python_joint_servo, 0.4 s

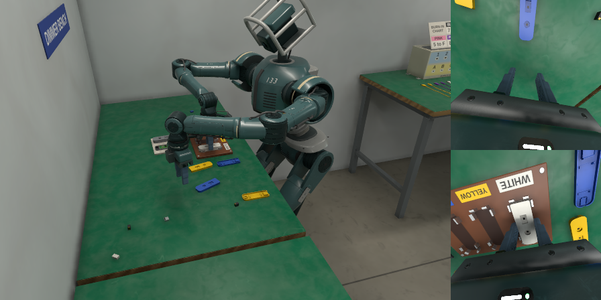R joints 95 31 -101 122 -92 80 -74, 342 -75 833, 1 0 -100, 26 97 0, 34. L joints 94 28 -92 69 -87 91 -140, 573 173 892, 0 0 -100, 1 100 0, 43. Torso joints 300. Base. Camera 906 1101 1560, -41 -76 -50, -87 49 -2
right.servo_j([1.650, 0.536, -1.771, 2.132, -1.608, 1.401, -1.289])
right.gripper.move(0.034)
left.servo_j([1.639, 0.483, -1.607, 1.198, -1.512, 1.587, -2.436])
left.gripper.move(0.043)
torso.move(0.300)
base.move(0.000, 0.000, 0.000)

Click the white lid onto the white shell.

right.servo_j([1.648, 0.536, -1.773, 2.130, -1.609, 1.398, -1.291])
right.gripper.move(0.044)
